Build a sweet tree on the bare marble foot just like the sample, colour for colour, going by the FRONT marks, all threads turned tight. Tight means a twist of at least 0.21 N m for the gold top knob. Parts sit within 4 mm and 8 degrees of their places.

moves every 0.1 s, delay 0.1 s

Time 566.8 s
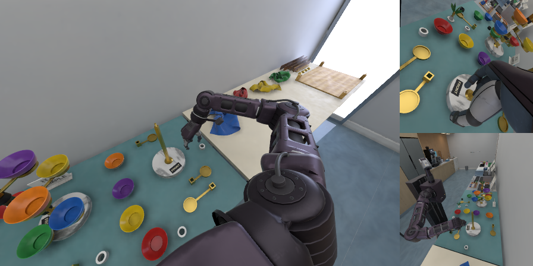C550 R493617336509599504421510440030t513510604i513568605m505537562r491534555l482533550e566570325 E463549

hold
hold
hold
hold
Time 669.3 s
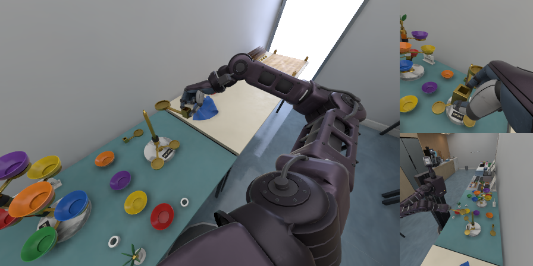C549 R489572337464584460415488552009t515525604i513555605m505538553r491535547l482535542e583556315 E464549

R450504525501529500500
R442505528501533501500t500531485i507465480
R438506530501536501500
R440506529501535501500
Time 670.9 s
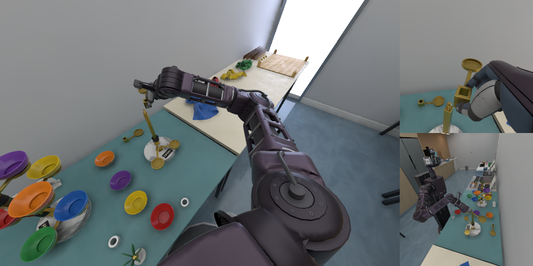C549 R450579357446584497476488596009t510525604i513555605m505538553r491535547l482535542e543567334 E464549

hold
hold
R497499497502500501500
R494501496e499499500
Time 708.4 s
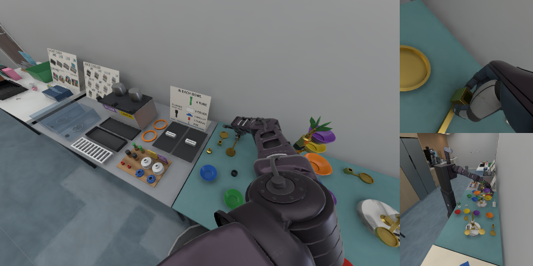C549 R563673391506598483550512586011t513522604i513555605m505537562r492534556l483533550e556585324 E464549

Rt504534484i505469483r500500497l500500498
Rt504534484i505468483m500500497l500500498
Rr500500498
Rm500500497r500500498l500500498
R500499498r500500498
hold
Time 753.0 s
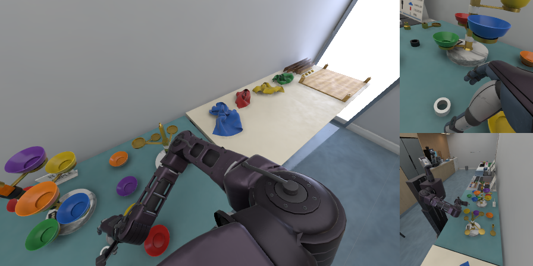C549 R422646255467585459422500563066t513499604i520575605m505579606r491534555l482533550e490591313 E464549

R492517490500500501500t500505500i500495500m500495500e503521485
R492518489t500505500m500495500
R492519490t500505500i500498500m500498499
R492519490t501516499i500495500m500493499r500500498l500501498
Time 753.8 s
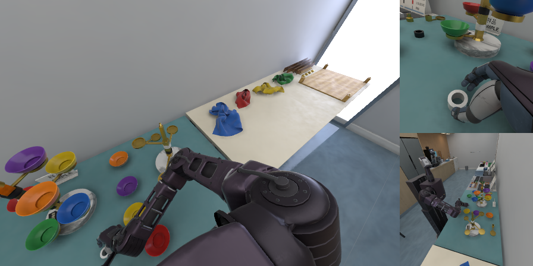C549 R417659249466585458422500563040t513514605i520567605m505567605r492533555l482533550e490601303 E464549

hold
hold
R499500499
hold
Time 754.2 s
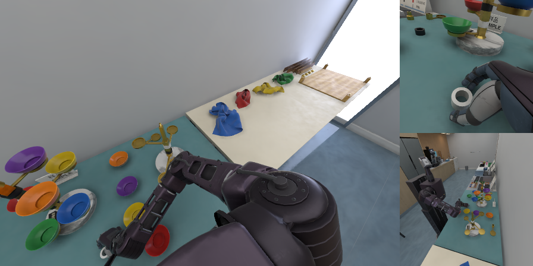C549 R416661248466585459422500563046t513510605i520568605m505569605r491534555l482533550e489602301 E464549

hold
Rt500506500i500495500m500495500
hold
Ri500495500
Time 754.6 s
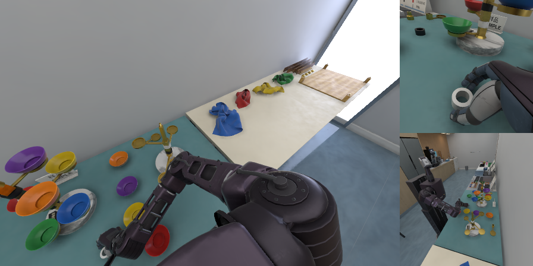C549 R416661248466585459422500563040t513513605i520566605m505566605r491534555l482533550e489602301 E464549

Rt500504500i500495500m500496501
Rt500504500i500495500m500496501
Rt500504500i500495500m500495500
Rt500502500m500494500
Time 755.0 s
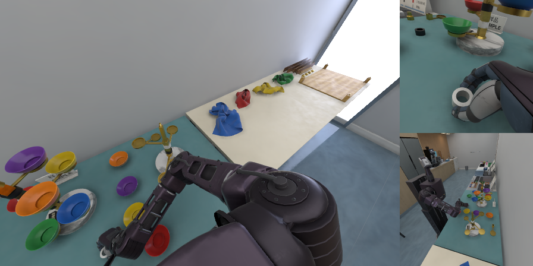C549 R416661248466585459422500563031t513518605i520560606m505562606r491534555l482533550e489602301 E464549

Rt500501500i500499500m500499500
Rt500508498i500496499m500497499
Rt501516496i499493498m500494497r500500498l501500498
Rt501520495i499491498m499491497
Ri499491498r500500497l501500498
Rt501516496i499492498m499492498l501500498
Rt501513497i499493498m500494498r500500498
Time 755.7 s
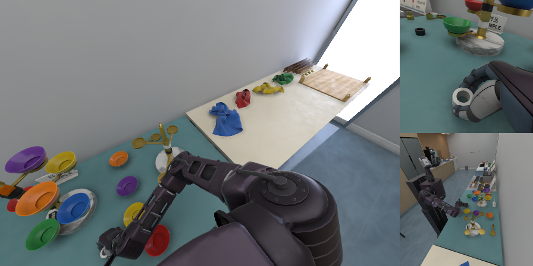C549 R416661248466585459422500563027t513519604i520558605m505560605r492534553l483533548e489602301 E464549

Rr500500498l500500498
Rr500500498l500500498
Rr500500498l500500498
R500499500
R500496500r500501498l500501498
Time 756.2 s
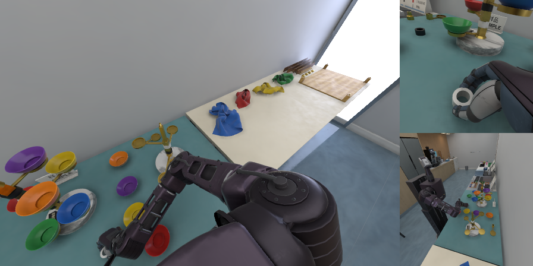C549 R416661248466585459422500563027t513519604i520558605m505560605r492534550l482533545e489602301 E464549

R500490500
R501481500
R501472501
R503462505500499500500r500501499l500501499
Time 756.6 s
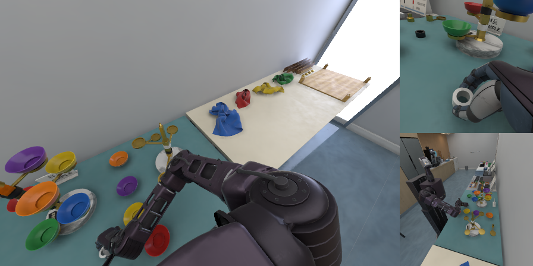C549 R416656248466585459422500563027t513519604i520558605m505560605r492535548l482534543e489600304 E464549

R504454511e499474523
R508446517500497500500m500493498e501466530
R510441522500496500500t501516496i499492498r499501499e505459534
R512439525500496500500t501518495i499491498m500492498e509455535
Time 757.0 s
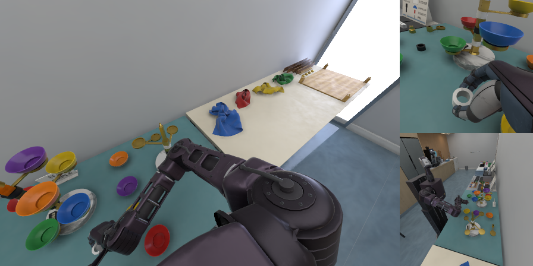C549 R418641252467585458421500562027t513519604i520558605m505560605r492535547l482535543e489593311 E464549

R513437527500496500500t502519495m500491498e513451534
R513437527500496499500e517448533
R513436528500495499500t502518495i499490498m499491497e521444530
R513437528500495500500e525442526
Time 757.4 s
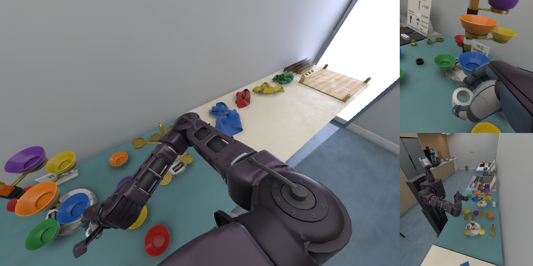C549 R423618262469585457418500558027t513519604i520558605m506560606r491536547l482535542e493575323 E464549

R513436528500495500500
R513436527500495500500
R513436528500495500500
R515442530500495500500
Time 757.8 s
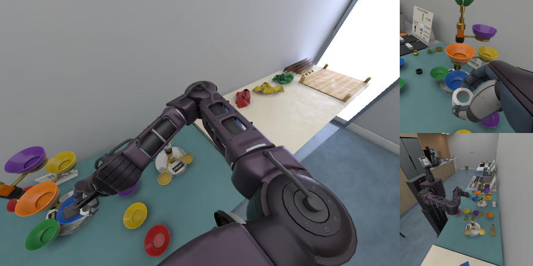C549 R428595272472585455415500553027t513519604i520558606m505559605r491536547l482535542e504554332 E464549

R517448534500495500500e548459507
R520460541500494500500e554470505
R522472548500492500500
R525486555500491499500t501517496i498492498m500492498
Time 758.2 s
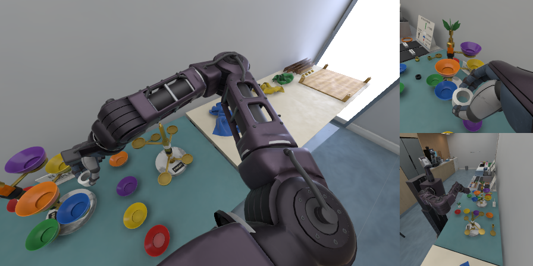C549 R434575285475585454412499547027t513519604i520558606m505559605r491536547l482535542e521539335 E464549

R528494560500491499500t501513497i499493498m500494498
R529501561500491500500t501514497
R529505561500490500500t501516496i499492498m500493498
R529508561500490500500t501518495i499491498m500492497
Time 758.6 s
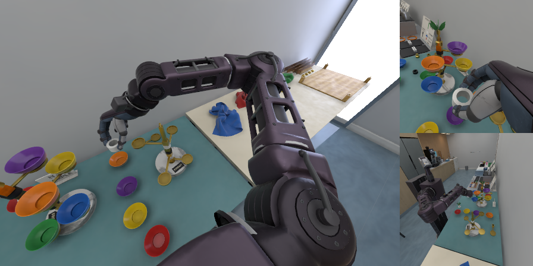C549 R444572307480585451407500537027t513519605i520558605m505559605r491536547l482535542e540541335 E464549

R529510561500489500500t501519495m500491497
R529513559501490500500
R527514555501490500500
R523514545501492499500
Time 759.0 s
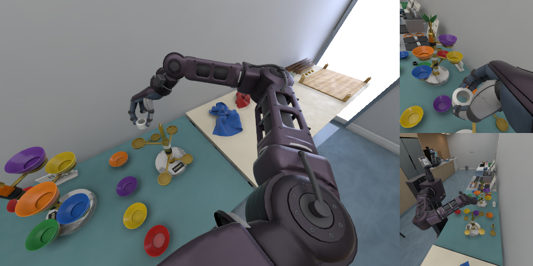C549 R455575330486584448403500525027t513519604i520558605m505559605r491536547l482535542e548549334 E464549

R517513534501494499500e498506501
R510512519501496499500e499503500
R505509509
hold
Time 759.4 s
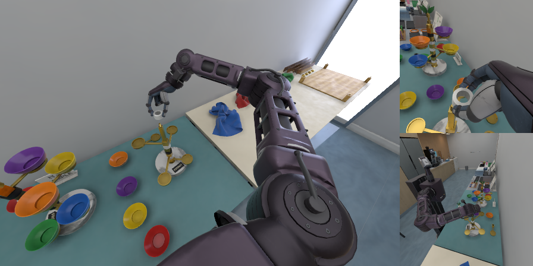C549 R463581345491585447401500516027t513519604i520558605m505559605r491536547l482535542e548552334 E464549

Rt501513497i499493498m500494498
R500500498
hold
hold
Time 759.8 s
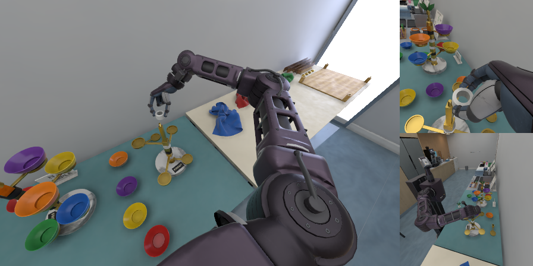C549 R463582345492585448401500516027t513519605i520558605m506559605r491536547l482535542e548553334 E464549

hold
hold
R499499498
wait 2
R499500495
R499502491501500500500
R498504486502500500500
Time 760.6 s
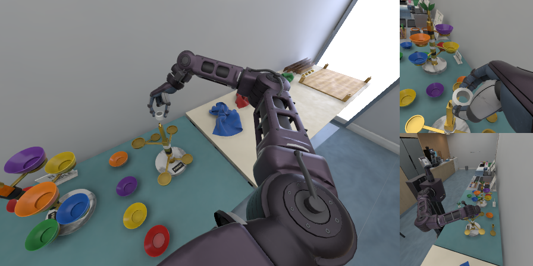C549 R463582344492585448401500516027t513519605i520558605m506559605r491536547l482535542e548553334 E464549

R497506484503500500500
R498508487
R499509491
R499508496
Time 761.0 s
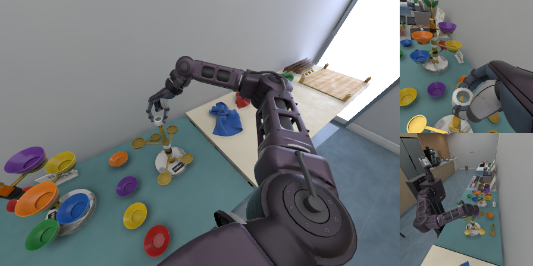C549 R462585340492586450401500516027t513519605i520558605m506559605r491536547l482535542e550553334 E464549

R499507498
hold
hold
hold
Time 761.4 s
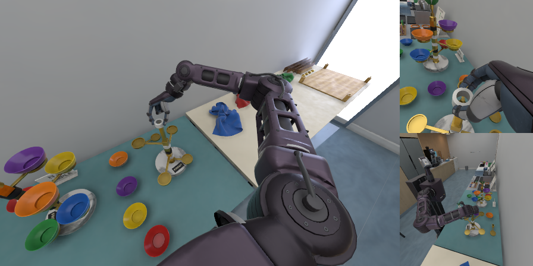C549 R462587339492586450401500516027t513519605i520558605m506559605r491536547l482535542e550554334 E464549

hold
R500502499501500500500
R500504499
R500506499
R500506499
R500506499
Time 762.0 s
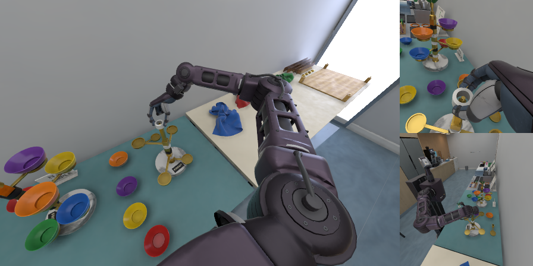C549 R462589339492587451401500516027t513519605i520558605m506559605r491536547l482535542e550555334 E464549

R500506499
R500505499
hold
hold
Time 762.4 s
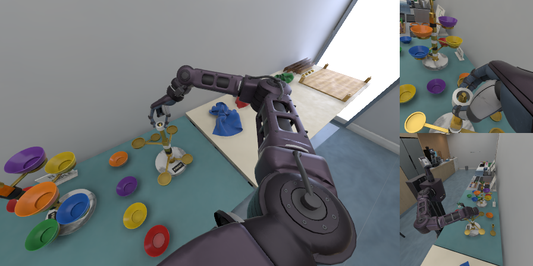C549 R462591340492587451401500516027t513519605i520558605m506559605r491536547l482535542e550556334 E464549

hold
R499504498
R499510498
R499521498
R499530499
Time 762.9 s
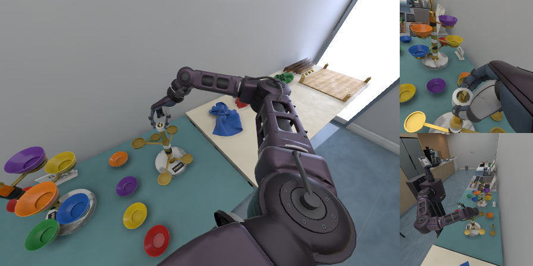C549 R462592339492587451401500516027t513519605i520558605m506559605r491536547l482535542e550557334 E464549

R499536499e499512499
R499536499
R500528498
R500520498
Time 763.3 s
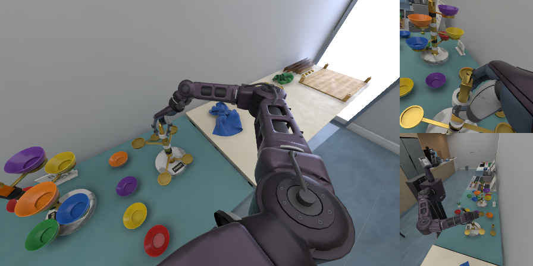C549 R462604340492587451401500516027t513519605i520558605m506559605r491536547l482535542e549561333 E464549

R500511499
R500507499
hold
hold
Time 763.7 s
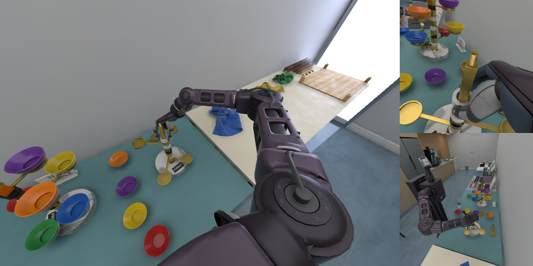C549 R462610340492587451401500516027t513519605i520558605m506559605r491536547l482535542e549564333 E464549

Rt502515496i498492498
Rt502517496i498491498m499492498
Rt502519495i498490498
Rt500510498i500495499m500496499
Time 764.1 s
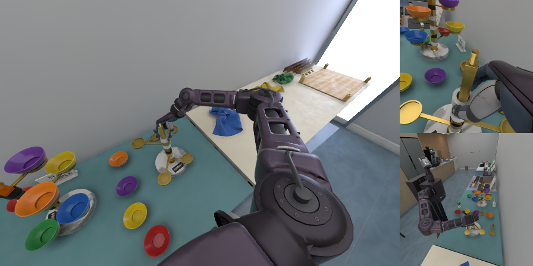C549 R462611340492587451401500516027t514519604i520558605m505559605r491536547l482535542e549564333 E464549

Rt499500500i501500500m501500500
Rt500498500i500502500m501502500
Rt500496500i500504500m500504500
Rt499490500i500511500m500510500r500500501l500500501
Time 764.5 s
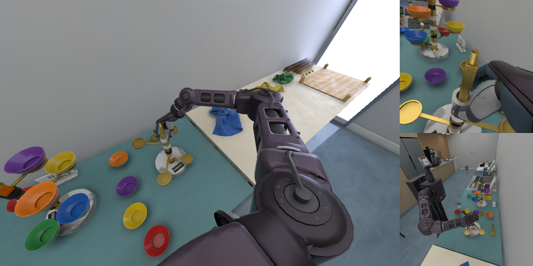C549 R462611340492587451401500516031t514517605i520560606m506561605r491536547l482535542e549564333 E464549

Rt499487500i500513500m500513500r501497503l500498504
Rt499491500m500509500r500498505l500499503
Rr500499503l501499505
Rr500500502
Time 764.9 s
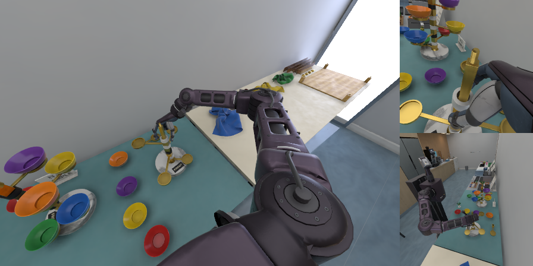C549 R462611339492587451401500516054t513506605i520573606m506573606r492534550l481534545e549564333 E464549

Rr500501503l501499503
hold
Rr500500503l500500501
R499499499l500500501
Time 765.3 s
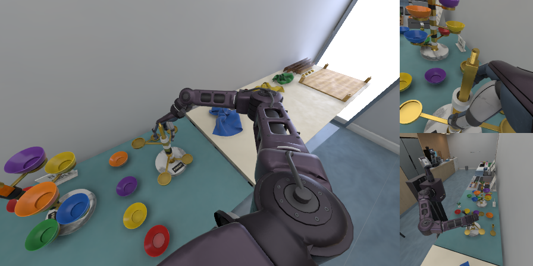C549 R462611339492587451401500516056t513505605i520574606m506574606r491535554l482533549e549564333 E464549

hold
R500497500
R501495503
R502490510
R503485517
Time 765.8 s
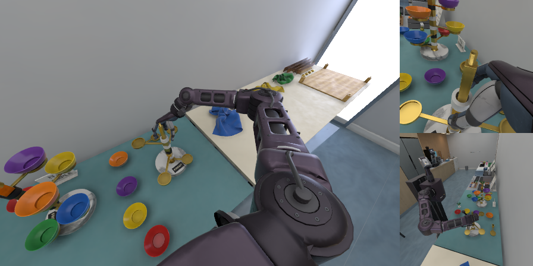C549 R462610340492587451401500516056t513505605i520574606m506574606r492534555l482533550e549564333 E464549

R503478523500502499500
R503470527500504499500
R502459528500509500500
R500449527500514501500e503477501
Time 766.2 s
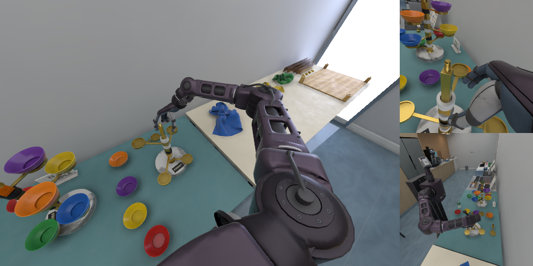C549 R464603348491587451402501518056t513505605i520574606m506574606r492534555l482533550e547561334 E464549

R499442525500518501500e506472500
R497436522500521501500e507469498
R497433522500524501500
R496431521501525501500
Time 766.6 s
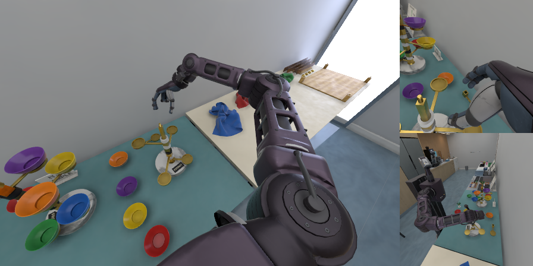C549 R463583358480586453407499538056t513505605i520574606m506574606r492534555l482533550e548552334 E464549

R496435520501524502500
R496441517501521502500
R497453514500517501500
R498466509500512500500
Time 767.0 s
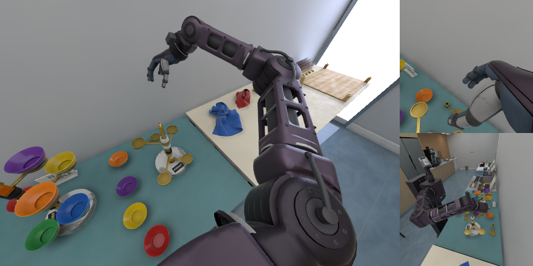C549 R461556367464586463425497566056t513505605i520574606m506574606r492534555l482533550e547539333 E464549

R499480505500508500500e498487498
R499490501
hold
hold
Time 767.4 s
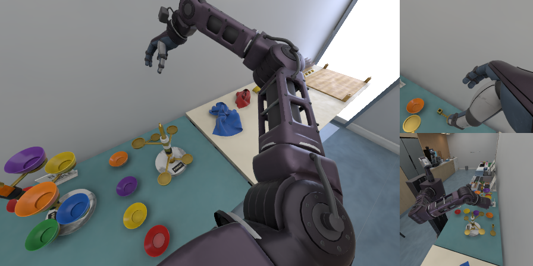C549 R461549370461586466432497573056t513505605i520574606m506574606r492534555l482533550e547536333 E464549

hold
B500502501
B500508505
B501517510
B501526516
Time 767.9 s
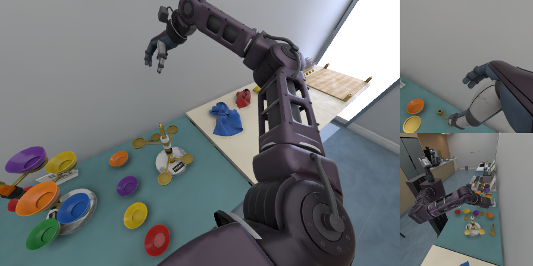C550 R460549370461586466432497573056t513505605i520574606m506574606r492534555l482533550e546536332 E464549

B501535521
B501543526
B502550531
B502556535
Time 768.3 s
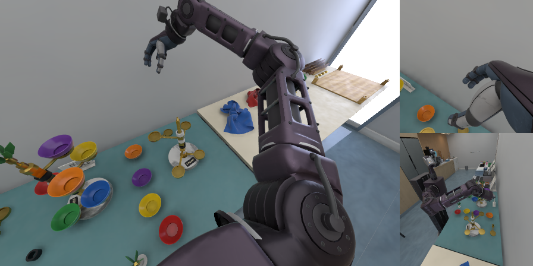C550 R460549369461586466431497573056t513505605i520574606m506574606r492534555l482533550e546535332 E464549

B501563538
B501568541
B501571544
B501573545
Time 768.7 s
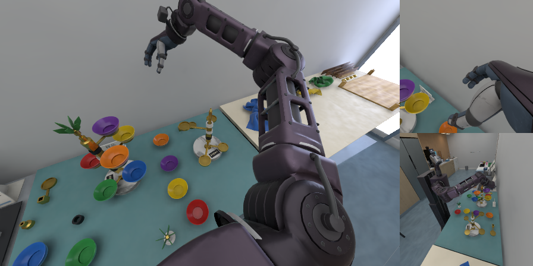C550 R460549369461586466432497573056t513505605i520574606m506574606r492534555l482533550e546535332 E464549

B501575546
B501575546
B501574545
B501572544
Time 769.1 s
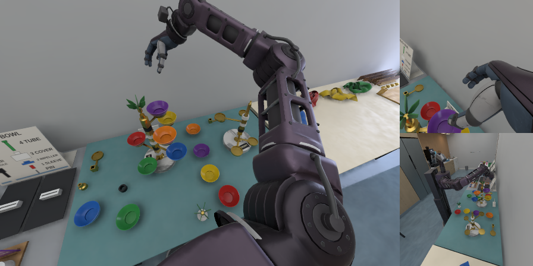C549 R461549369461586466432497573056t513505605i520574606m506574606r492534555l482533550e542536331 E465549

B501569542
B501565540
B501559536
B501552532
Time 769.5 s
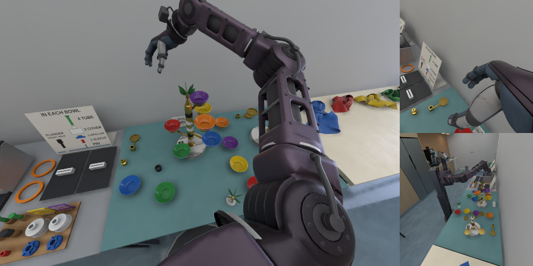C549 R461549370461586466432497573056t513505605i520574606m506574606r492534555l482533550e547536333 E464549

B502545528
B502538523
B501529518
B500521512
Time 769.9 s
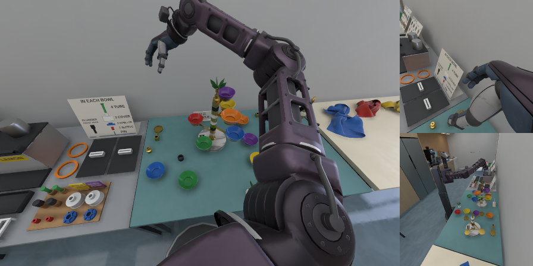C549 R461549370461586466432497573056t513505605i520574606m506574606r492534555l482533550e547536333 E465549

B500511507
hold
hold
hold
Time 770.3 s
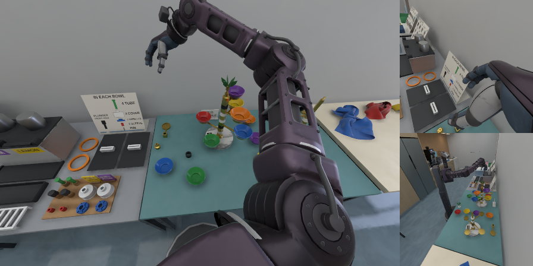C549 R461549370461586467432497573056t513505605i520574606m506574606r492534555l482533550e547536333 E465549

hold
hold
hold
hold
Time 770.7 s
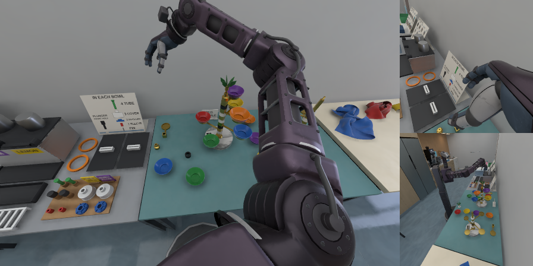C549 R460549370461586466432497573056t513505605i520574606m506574606r492534555l482533550e547536333 E464549

hold
Ri500501500m499499500
Rt500496500i498505500m499490497
Rt500491500i496510500m499474485
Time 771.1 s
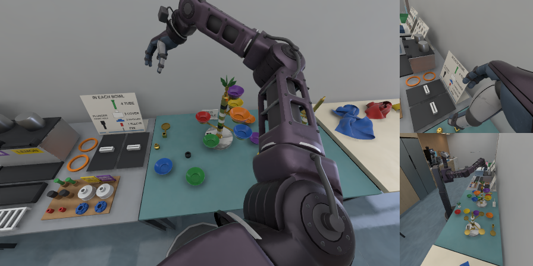C549 R461549370461586466432497573056t513505605i520574606m506573606r492534555l482533550e547536333 E464549

Rt500487499i495512499m500469469
Rt500489498i495509498m500476467
Rm501489477
hold
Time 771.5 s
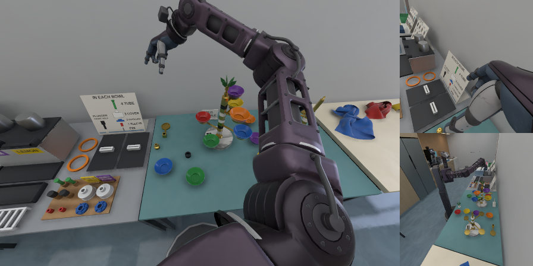C549 R461549370461586466432497573059t513493604i515588605m505540576r492534555l482533550e547536333 E464549

Rm500499494
Rt500499500m500500496
hold
hold
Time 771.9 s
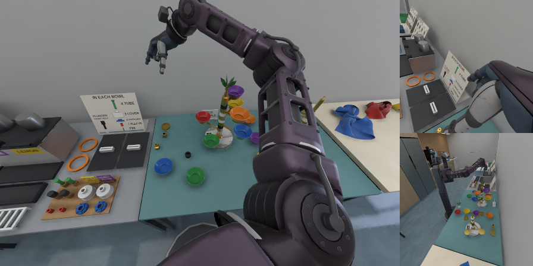C549 R461549370461586466432497573059t513490603i513585605m505536563r492534555l482533550e547536333 E464549

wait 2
R499507499500501500500t500515501i500491500
R499516501500503500500t500518501i500488500
R498531504500506500500t500515501i500489500
R498544506501509501500i500491499
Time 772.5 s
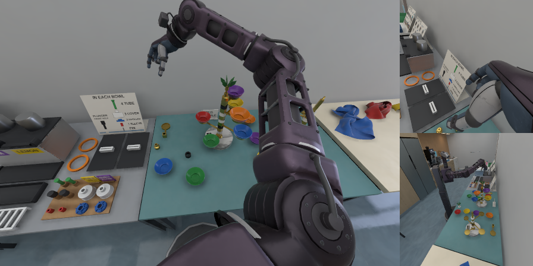C549 R460555371460586468434497575037t513505604i513574605m505536563r492534555l482533550e548538333 E464549

R497558508501512501500t500506500i500495500
R497567509501513501500t500502500i500499500e508523501
R496571510501514501500t500507500i500496500m500500499l500500499e504521501
R496572510501514501500t500501500i500498500l501500500
